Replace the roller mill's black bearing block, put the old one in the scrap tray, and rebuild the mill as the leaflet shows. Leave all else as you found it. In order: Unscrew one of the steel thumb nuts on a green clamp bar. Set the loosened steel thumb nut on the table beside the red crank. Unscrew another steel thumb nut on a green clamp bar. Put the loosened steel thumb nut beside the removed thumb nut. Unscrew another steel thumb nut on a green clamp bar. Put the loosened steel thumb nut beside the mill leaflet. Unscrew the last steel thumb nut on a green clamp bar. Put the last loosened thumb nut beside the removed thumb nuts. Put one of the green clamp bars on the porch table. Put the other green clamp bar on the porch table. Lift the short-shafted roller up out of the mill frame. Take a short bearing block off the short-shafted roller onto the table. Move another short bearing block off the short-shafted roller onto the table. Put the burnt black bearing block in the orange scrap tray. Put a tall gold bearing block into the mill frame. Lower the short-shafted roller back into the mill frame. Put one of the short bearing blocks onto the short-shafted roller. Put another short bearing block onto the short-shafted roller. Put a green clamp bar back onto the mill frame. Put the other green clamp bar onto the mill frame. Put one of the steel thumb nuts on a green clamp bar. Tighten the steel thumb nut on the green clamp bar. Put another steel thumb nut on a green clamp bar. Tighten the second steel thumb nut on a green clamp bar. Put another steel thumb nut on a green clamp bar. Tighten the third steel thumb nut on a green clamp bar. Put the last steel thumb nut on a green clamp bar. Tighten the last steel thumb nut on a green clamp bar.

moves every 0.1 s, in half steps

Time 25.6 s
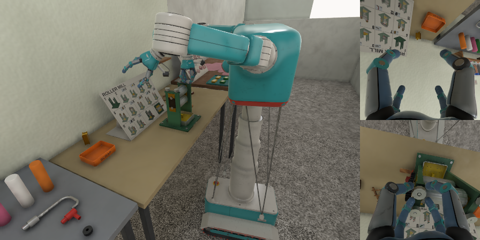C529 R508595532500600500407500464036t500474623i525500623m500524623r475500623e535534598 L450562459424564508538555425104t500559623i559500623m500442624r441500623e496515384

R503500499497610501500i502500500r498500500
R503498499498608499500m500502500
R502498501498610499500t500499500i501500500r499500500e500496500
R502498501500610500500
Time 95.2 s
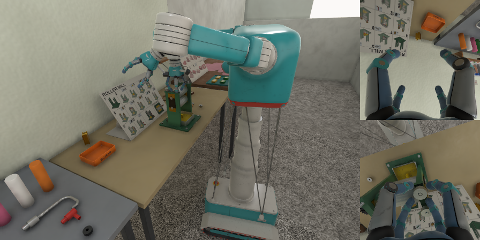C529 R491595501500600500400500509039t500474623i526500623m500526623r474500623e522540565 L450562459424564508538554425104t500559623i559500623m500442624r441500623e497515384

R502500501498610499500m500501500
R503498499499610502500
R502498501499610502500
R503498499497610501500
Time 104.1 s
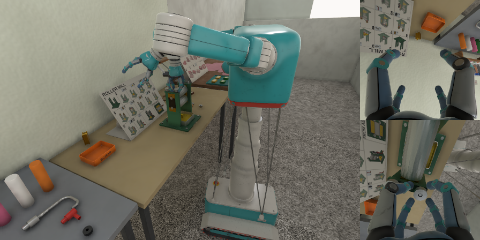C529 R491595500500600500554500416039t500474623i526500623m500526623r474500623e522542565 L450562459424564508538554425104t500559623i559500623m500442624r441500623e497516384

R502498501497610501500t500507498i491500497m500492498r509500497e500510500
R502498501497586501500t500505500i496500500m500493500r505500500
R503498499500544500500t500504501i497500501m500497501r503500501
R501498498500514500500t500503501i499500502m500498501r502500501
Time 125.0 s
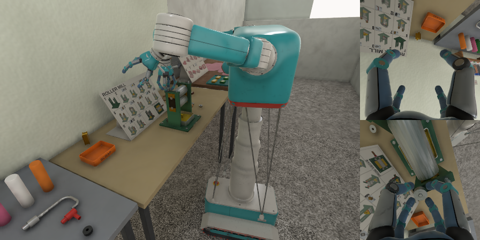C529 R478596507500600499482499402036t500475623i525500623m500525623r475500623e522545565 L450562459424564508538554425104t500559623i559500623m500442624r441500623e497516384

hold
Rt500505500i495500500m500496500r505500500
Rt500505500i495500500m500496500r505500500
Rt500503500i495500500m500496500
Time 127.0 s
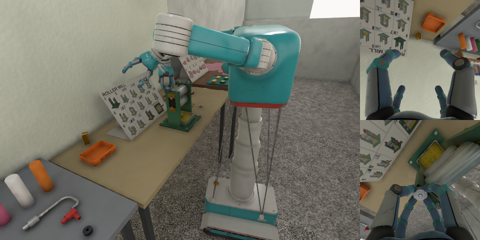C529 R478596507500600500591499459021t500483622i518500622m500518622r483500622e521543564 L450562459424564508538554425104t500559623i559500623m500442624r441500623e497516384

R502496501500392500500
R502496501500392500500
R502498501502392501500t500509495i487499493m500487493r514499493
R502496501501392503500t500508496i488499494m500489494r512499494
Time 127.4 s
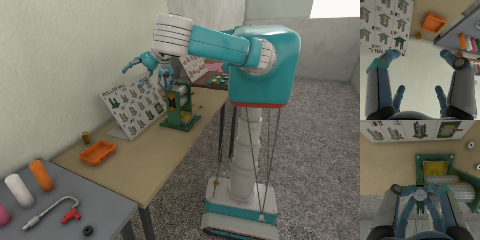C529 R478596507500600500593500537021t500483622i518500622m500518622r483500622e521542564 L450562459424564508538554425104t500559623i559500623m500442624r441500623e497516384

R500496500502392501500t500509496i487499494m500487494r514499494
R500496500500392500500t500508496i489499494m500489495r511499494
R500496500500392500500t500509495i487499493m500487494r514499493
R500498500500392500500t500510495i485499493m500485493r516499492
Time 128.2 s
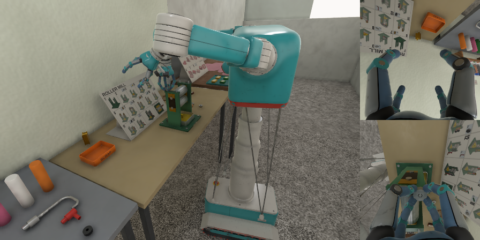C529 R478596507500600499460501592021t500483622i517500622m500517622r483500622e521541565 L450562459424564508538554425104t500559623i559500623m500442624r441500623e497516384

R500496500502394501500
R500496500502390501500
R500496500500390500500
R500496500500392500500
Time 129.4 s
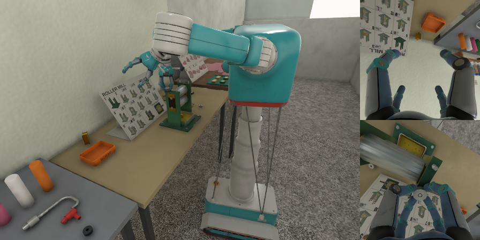C529 R478596507500600500426500433024t500481623i520500622m500519622r482500623e522541565 L450562459424564508538554425104t500559623i559500623m500442624r441500623e497515384

R502498501500546500500t500496500i504500500m500504500r496500500
R502498501500586500500t500494500i506500500m500506500r493500500
R503498499500604500500m500505501
R503498499498610499500m500504501
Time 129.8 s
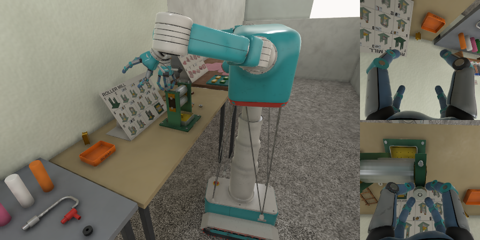C529 R478596507500600500402500479035t500475623i525500622m500524622r476500623e521541564 L450562459424564508538554425104t500559623i559500623m500442624r441500623e497515384

R502498501498610499500i502500501
R502498501500610500500t500499501r499500501
R503498499500610500500m500501500
R503498499500610500500t500499500r499500500
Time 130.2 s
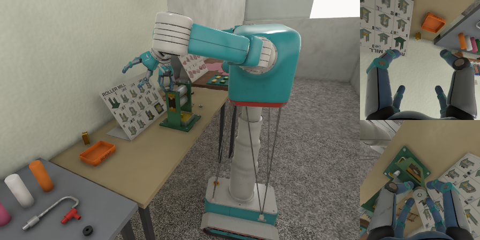C529 R478596507500600500418500557039t500474623i527500623m500526623r474500623e521541564 L450562459424564508538554425104t500559623i559500623m500442624r441500623e497515384

R502498501497610501500
R502500501497608501500
R502500501500610500500
R503498499500608500500
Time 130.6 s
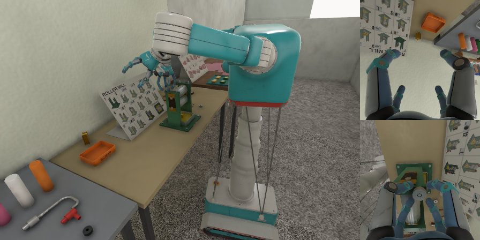C529 R478596507500600500485500599040t500473623i527500623m500526623r473500623e522541565 L450562459424564508538554425104t500559623i559500623m500442624r441500623e497515384

R503496499500610500500
R502498501498610499500
R500498500498610499500e500512500
R501498498500610500500
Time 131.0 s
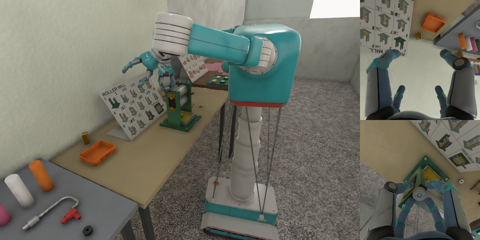C529 R478596507500600499562500579040t500473623i527500623m500526623r473500623e522542565 L450562459424564508538554425104t500559623i559500623m500442624r441500623e497515384

R503498499500608500500
R502498501499608502500
R502498501500608500500
R503498499500610500500
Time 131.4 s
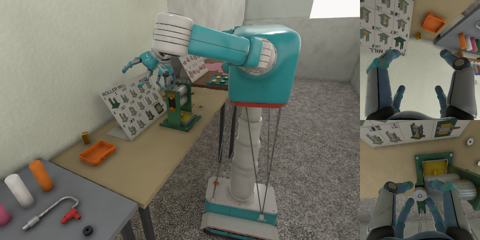C529 R478596507500600500599500510040t500473623i527500623m500526623r473500623e522543564 L450562459424564508538554425104t500559623i559500623m500442624r441500623e497516384

R503498499500610500500
R503498499498608499500
R502498501498608499500
R502498501500610500500
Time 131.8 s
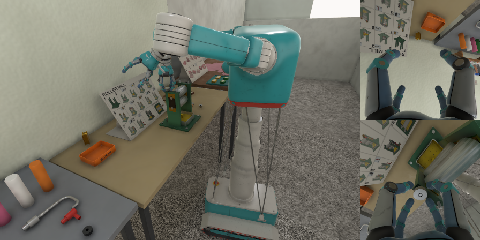C529 R478596507500600499576499435040t500473623i527500623m500526623r473500623e522543564 L450562459424564508538554425104t500559623i559500623m500442624r441500623e497516384

R502498501500610500500
R501498498500610500500t500504500i496500500m500497500r503500500
R501498498500610500500t500503499i494500498m500495499r504500499
R503498499499602502500t500502500i497500499m500498500r502500500
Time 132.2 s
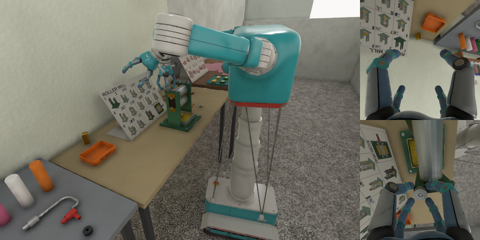C529 R478596507500600500505500400035t500476623i524500623m500524623r475500623e521543564 L450562459424564508538554425104t500559623i559500623m500442624r441500623e497516384

R502498501499566502500t500504500i495500500m500496500r504500500
R502498501498526499500i497500501r503500501
Rt500504501i497500501m500496501r504500501
R502498501500500500500t500504500i496500500m500496500r504500500
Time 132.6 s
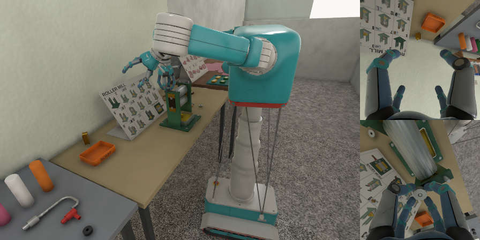C529 R478596507500600499475499403028t500479623i520500623m500521623r478500623e522544564 L450562459424564508538554425104t500559623i559500623m500442624r441500623e497516384

Rt500501500i498500500m500499500r501500500
Rt500504498i492500497m500494497r507500497
R501500498500492500500t500507496i488500494m500489494r511500494
R501498498500456500500t500508496i486500493m500487494r513500494
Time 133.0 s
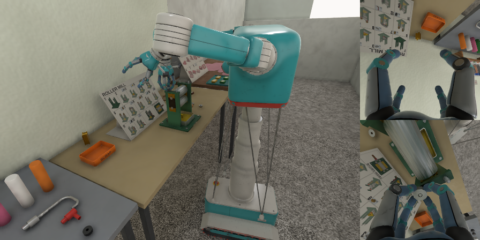C529 R478596507500600500477500403023t500482622i518500623m500518622r482500622e522544564 L450562459424564508538554425104t500559623i559500623m500442624r441500623e497516384

R500498500502414501500r511500495
R500496500502394501500m500489495
R502496501500390500500i486500493m500488494
R502498501500390500500t500509496i484500492m500486494r513500494
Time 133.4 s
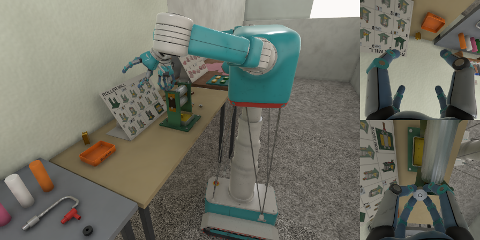C529 R478596507500600500546499411022t500482622i518500623m500518622r483500622e521543564 L450562459424564508538554425104t500559623i559500623m500442624r441500623e497516384

R502498501502392501500t500506497i487500494m500489495r510500496
R500496500502390501500t500507497m500488495r511500495e502504501
R500496500500388500500t500506497m500489495r510500495
R502498501500388500500t500507497m500488495r511500495
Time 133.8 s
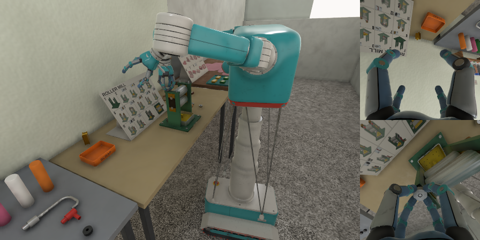C529 R478596507500600500596499472022t500483622i518500623m500518622r483500622e522543564 L450562459424564508538554425104t500559623i559500623m500442624r441500623e497515384

R502498501499390502500t500506497m500489495r510500495
R500498500502390501500t500508496i486500493m500487494r512500494
R500498500502390501500t500507497m500488495r511500495
R500496500500390500500t500508496i485500492m500486493r513500493
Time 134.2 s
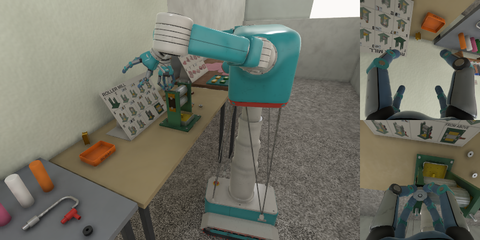C529 R478596507500600500586500551022t500483622i517500622m500518622r482500622e521542564 L450562459424564508538554425104t500559623i559500623m500442624r441500623e497515384

R500496500500390500500t500510495i483500491m500484492r515500492
R500498500502390501500i482500491r516500492
R500498500501390503500
R500496500500388500500i483500491
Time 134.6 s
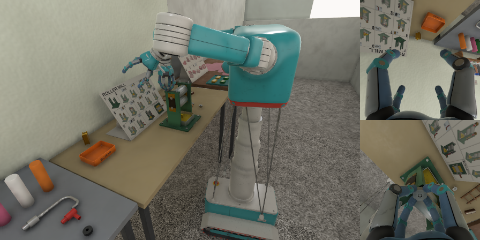C529 R478596507500600500523500597021t500483622i517500622m500517622r483500622e521541564 L450562459424564508538554425104t500559623i559500623m500442624r441500623e497515384

R500496500500390500500
R500498500500392500500
R500496500500390500500
R500496500502390501500
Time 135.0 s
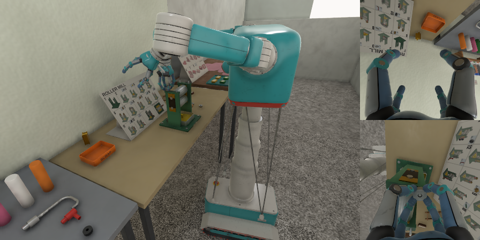C529 R478596507500600499454501589021t500483622i517500622m500517622r483500622e521540564 L450562459424564508538554425104t500559623i559500623m500442624r441500623e497515384

R500498500502390501500
R500498500500388500500
R500496500500390500500
R500496500499390502500
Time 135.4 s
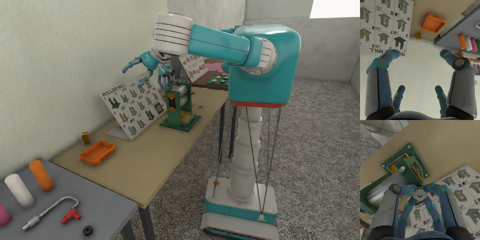C529 R478596507500600500401501517021t500483622i517500622m500517622r483500622e521540564 L450562459424564508538554425104t500559623i559500623m500442624r441500623e497515384

R500498500501390503500e501508503
R500498500502392501500
R500498500502398501500t500508496i486500493m500488494r511500494
R500498500500434500500t500503499i495500498m500496498r504500498
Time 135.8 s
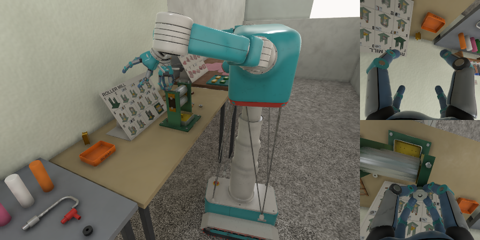C529 R478596507500600500414500449021t500483622i518500622m500517622r483500622e521541565 L450562459424564508538554425104t500559623i559500623m500442624r441500623e497515384

R502498501500474500500t500499500i501500500m500501500r499500500
Rt500498500i502500500m500502500r498500500
R501498498500508500500t500497500i503500500m500503500r497500500
R503498499500546500500t500496500i503500500m500504500r496500500
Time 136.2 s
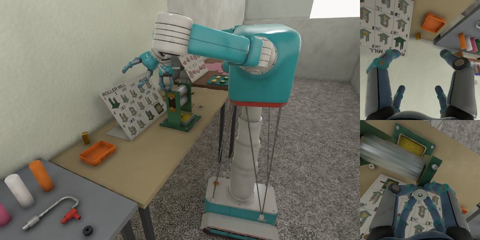C529 R478596507500600499425500433025t500481622i520500623m500520622r481500622e522541565 L450562459424564508538554425104t500559623i559500623m500442624r441500623e497515384

R503498499500586500500t500494501i506500500m500506501r494500501
R503498499500606500500r495500501
R503498499500610500500r496500501
R502498501498610499500t500498500m500502500r497500501
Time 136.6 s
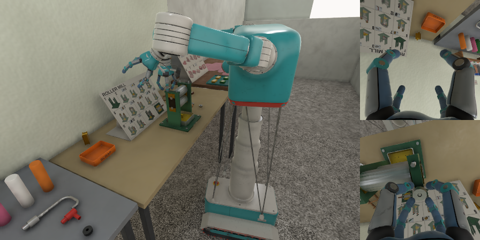C529 R478596507500600500401500490036t500475623i525500623m500525623r476500622e521540564 L450562459424564508538554425104t500559623i559500623m500442624r441500623e497515384

R502498501498610499500
R502498501500608500500m500501500
R503498499500608500500
R503498499499610502500
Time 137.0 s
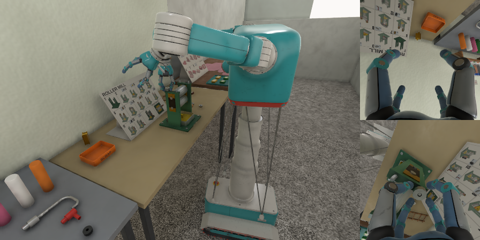C529 R478596507500600500431500572039t500473623i526500623m500526623r474500623e521541564 L450562459424564508538554425104t500559623i559500623m500442624r441500623e497515384

R503498499499610502500
R502498501498608499500
R502498501498610499500
R502500501500610500500
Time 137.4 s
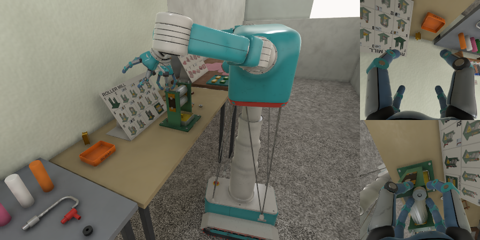C529 R478596507500600499494501600039t500473623i526500623m500526623r474500623e522541565 L450562459424564508538554425104t500559623i559500623m500442624r441500623e497515384

R503498499500608500500
R501498498500610500500
R501498498499610502500e500508500
R503498499499608502500
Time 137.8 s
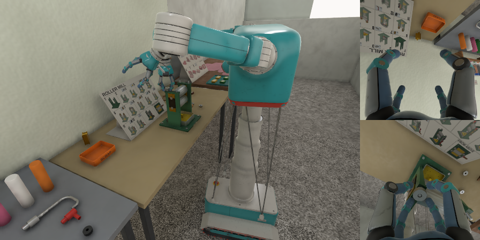C529 R478596507500600500576500565039t500473623i526500623m500526623r474500623e521541564 L450562459424564508538554425104t500559623i559500623m500442624r441500623e497515384

R502498501498608499500
R502496501498610499500
R502498501500610500500
R503498499500610500500
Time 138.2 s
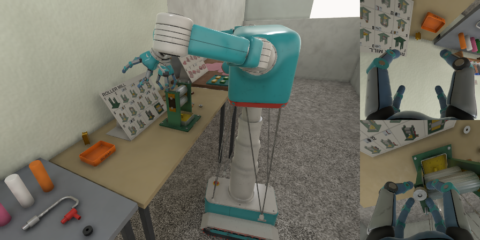C529 R478595507500600500600500491039t500473623i526500623m500526623r474500623e521542565 L450562459424564508538554425104t500559623i559500623m500442624r441500623e497516384

R503500499500610500500
R503500499500608500500
R502498501498610499500
R500498500498610499500
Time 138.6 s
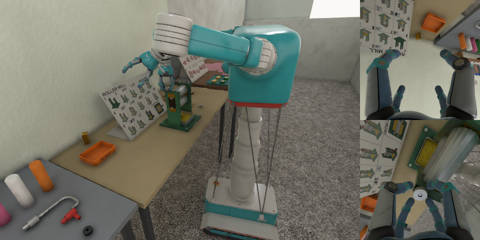C529 R478596507500600500562500421039t500473623i526500623m500526623r474500623e521542565 L450562459424564508538554425104t500559623i559500623m500442624r441500623e497516384

R502498501500610500500t500503500i497500500m500497500r503500500
R503498499500610500500t500503499i495500499m500495499r506500498e501512498
R503498499500602500500t500502500i497500500m500497500r503500500
R502498501500566500500t500504500i496500500m500496500r505500500
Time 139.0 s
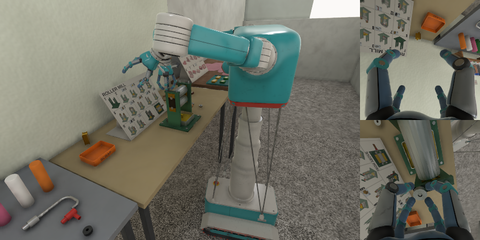C529 R478596507500600500487500401033t500476622i523500623m500523623r478500622e522544564 L450562459424564508538554425104t500559623i559500623m500442624r441500623e497516384

R502498501500528500500i497500501m500496501
Rt500504500i496500500m500496500r504500500
Rt500504500i495500500m500496500r504500500
Rt500504500m500499500
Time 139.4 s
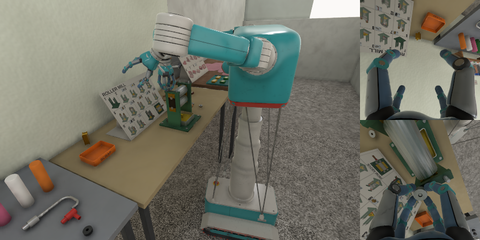C529 R478596507500600500475500403026t500480623i520500623m500520623r481500623e522544564 L450562459424564508538554425104t500559623i559500623m500442624r441500623e497516384

Rt500503498i493500497m500493497r506500497
R501498498499492502500t500507496i486500493m500485493r514500493
R501498498500454500500t500511494i480500489m500479489r519500489
R502498501500414500500i481500490m500481490r518500490
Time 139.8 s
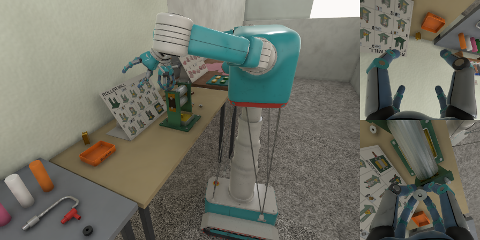C529 R478596507500600500489500401022t500482622i518500623m500518623r483500622e522544564 L450562459424564508538554425104t500559623i559500623m500442624r441500623e497516384

R502496501502396501500r517500491
R502496501502392501500
R502496501500390500500
R502496501500390500500
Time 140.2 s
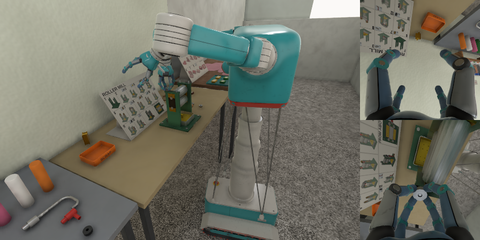C529 R478596507501600500563499422022t500482622i518500622m500517622r483500622e521543564 L450562459424564508538554425104t500559623i559500623m500442624r441500623e497516384

R502496501501390503500
R500496500501390503500
R499496502500388500500
R499496502500388500500
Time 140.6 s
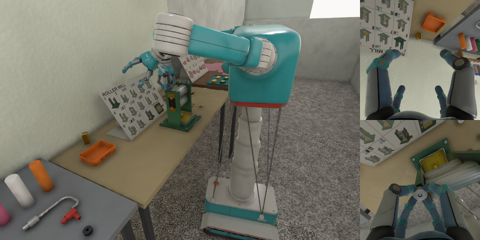C529 R478596507500600499600500493022t500482622i518500622m500517622r483500622e521542564 L450562459424564508538554425104t500559623i559500623m500442624r441500623e497516384

R500496500502392501500
R500496500502392501500
R500496500500390500500
R500496500499390502500
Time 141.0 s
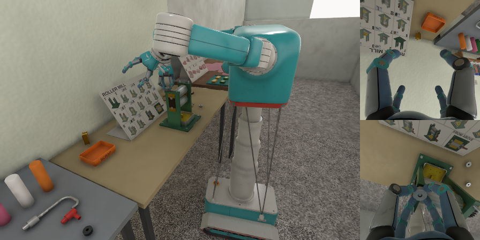C529 R478596507501600500574500567022t500482622i518500622m500517622r483500622e521541564 L450562459424564508538554425104t500559623i559500623m500442624r441500623e497516384

R500496500499390502500
R500496500502390501500
R500496500502390501500
R500496500500392500500
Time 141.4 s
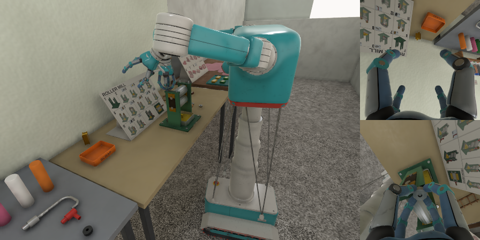C529 R478596507500600500502500600022t500482622i518500622m500517622r483500622e521540564 L450562459424564508538554425104t500559623i559500623m500442624r441500623e497516384

R500496500500392500500
R500496500500390500500
R501496498502390501500
R501496498502390501500e502508501
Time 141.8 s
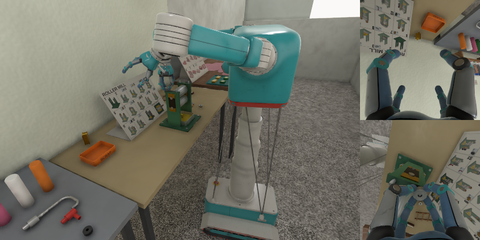C529 R478596507500600500429500571022t500482622i518500622m500517622r483500622e521540564 L450562459424564508538554425104t500559623i559500623m500442624r441500623e497516384

R501496498500390500500
R501496498500390500500
R501496498500390500500
R503496499500388500500
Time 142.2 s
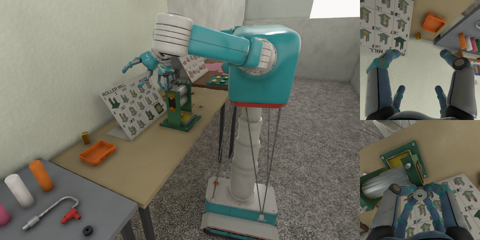C529 R478596507500600500400500507022t500482622i518500622m500517622r483500622e521541564 L450562459424564508538554425104t500559623i559500623m500442624r441500623e497516384

R503496499500390500500
R503496499502396501500t500508496i486499493m500487493r512499494
R503496499502436501500t500503499i495500498m500495498r504500498
R502498501500474500500t500499500i501500500m500501500r499500500
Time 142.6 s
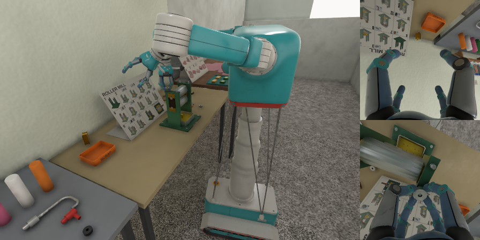C529 R478595507500600500423500437022t500482622i518500623m500517622r483500622e521540564 L450562459424564508538554425104t500559623i559500623m500442624r441500623e497516384

R502498501t500498500i502500500m500502500r498500500
R502498501500508500500t500497500i503500500m500503500r497500500
R503498499500548500500t500496500i504500500m500504500r496500500
R503498499500586500500t500495500i505500500m500506500r494500500
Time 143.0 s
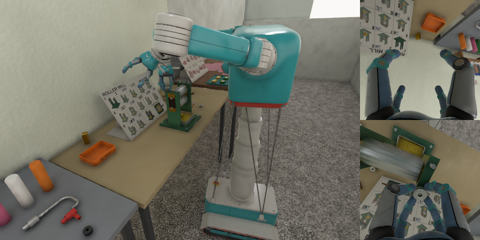C529 R478595507500600500417500444029t500478622i522500623m500521623r479500622e521540564 L450562459424564508538554425104t500559623i559500623m500442624r441500623e497516384

R503498499500604500500
R502498501500610500500t500497500i503500500m500504500r496500500
R502498501499610502500t500498501r497500501
R502498501499610502500
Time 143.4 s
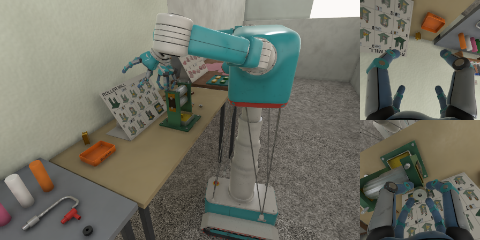C529 R478595507500600500402500520038t500474622i526500623m500526623r474500623e521540564 L450562459424564508538554425104t500559623i559500623m500442624r441500623e497516384

R503498499498608499500i501500500
R503498499498610499500
R502500501500610500500
R502500501500608500500
